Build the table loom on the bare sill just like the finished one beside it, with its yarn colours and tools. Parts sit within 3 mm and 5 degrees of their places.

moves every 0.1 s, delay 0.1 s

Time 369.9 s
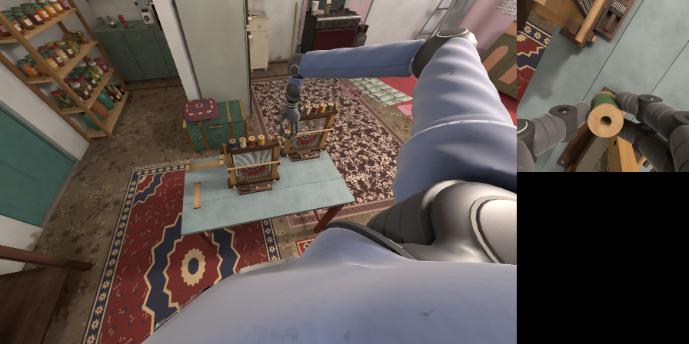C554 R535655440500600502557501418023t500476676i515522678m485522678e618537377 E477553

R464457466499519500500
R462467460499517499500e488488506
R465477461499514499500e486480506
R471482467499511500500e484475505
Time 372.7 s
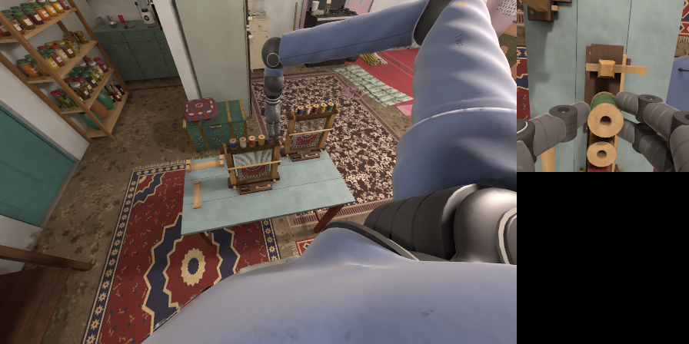C554 R512642413501600499521498402023t500476676i515522678m485522678e607522381 E477553

R499504498
R500504498
R500503499
R499503499
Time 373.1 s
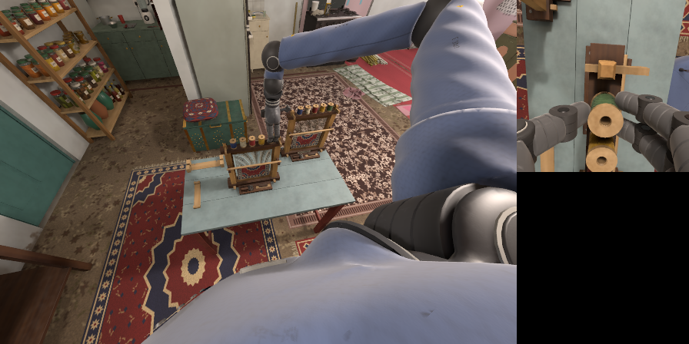C554 R512645413501600499521498402023t500476676i515522678m485522678e607523381 E477553

R499503498
R500502498
R499498498
hold
R500499499
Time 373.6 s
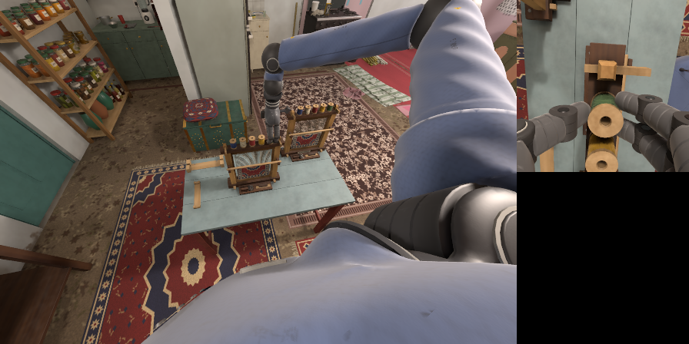C554 R512646413501600499521498402023t500476676i515522678m485522678e607524382 E477553

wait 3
Ri500494498
Rt500503499i500497499m500498499
Rt500499500i500501500m500501500
Rt500498500i500502500m500502500
Rt500497500i500503500m500503500
Rt500496500i500504500m500504500
Rt500496500i500506500m500505500
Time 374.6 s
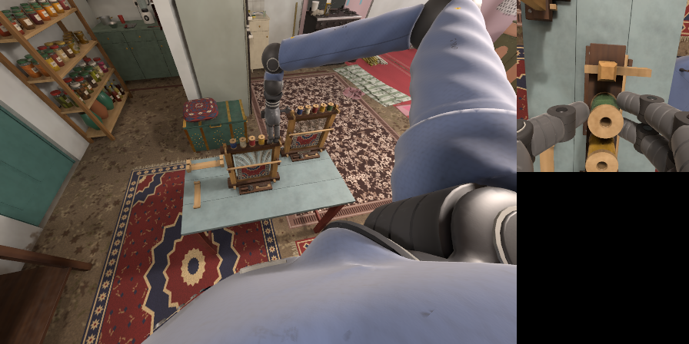C554 R512646414501600499521498402028t500474676i515524678m485524678e607524381 E477553

R499498498i500504500
hold
Rt500499500
hold
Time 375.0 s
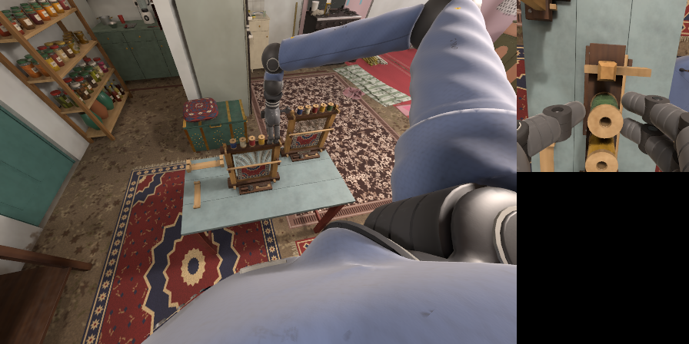C554 R512646413501600499521498402037t500470676i515529678m485529678e607524381 E477553

hold
R499487499t500496500i500504500m500504500
R500476498e502483496
R506467497e505473492
R514464495e516476487
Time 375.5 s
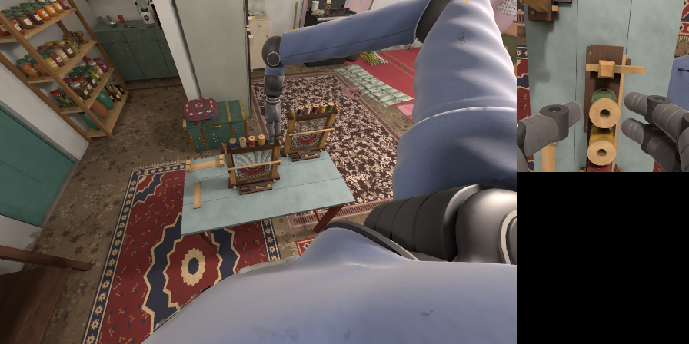C554 R514637413501600499521499402044t500466677i515532678m485532678e608517379 E477553

R531472492
R548485489
R558492487
R560494487500501500500e552511466
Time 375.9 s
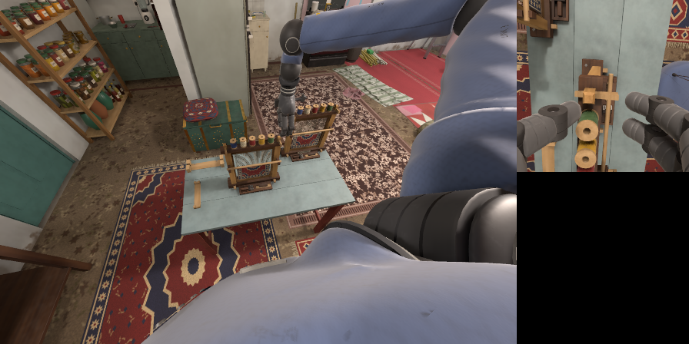C554 R532629410501600499521499402044t500466677i515533678m485533678e627516369 E477553

R560494487e551513463
R558493486e548516462
R555493486e543519463
R550493488e537517465
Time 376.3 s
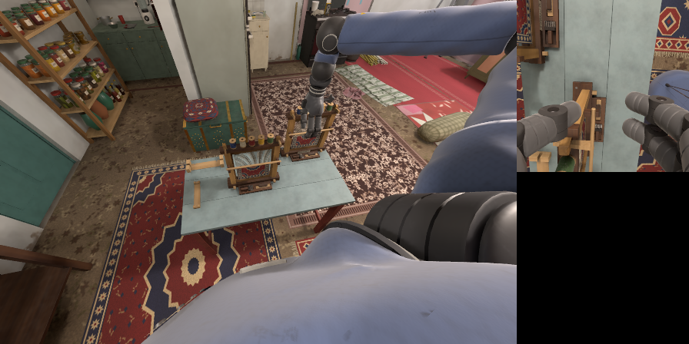C554 R555627405500600499520499402045t500466677i515533678m485533678e644521356 E477553

R541495490e527509471
R532496493e521502476
R522496495e514499483
R515496496500500499500e510497487
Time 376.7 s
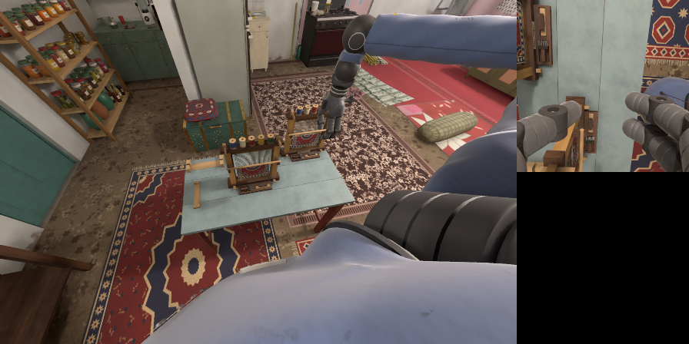C553 R573626402500600499520499402045t500466677i515533678m485533678e658525341 E477553

R509497497e506498492
R503498498
hold
hold
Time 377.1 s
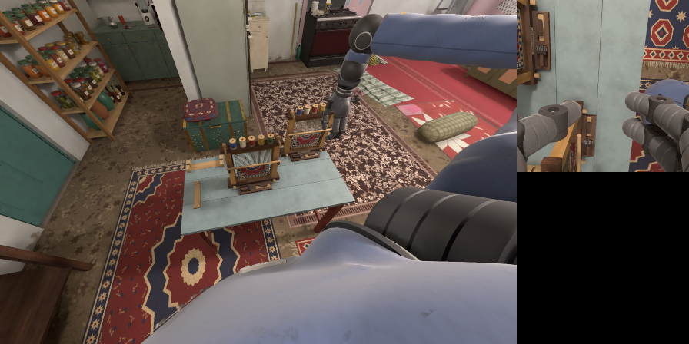C553 R575626402500600499520499402045t500466677i515533678m485533678e660524339 E477553

hold
hold
hold
hold
